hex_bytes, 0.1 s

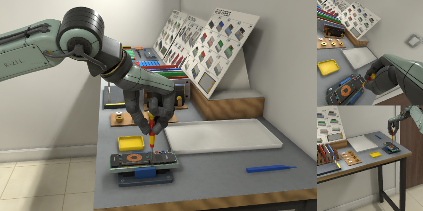R -17 290 650, 8 99 9, 84 -11 53, 0, tips 22 45 148, 31 67 150, 8 63 150, -14 51 69. Base. Camera 425, 0 35 94, 100 0 0

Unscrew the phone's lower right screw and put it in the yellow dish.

7F780180081982C63BFFF800800800800800800800800800800800800800800800
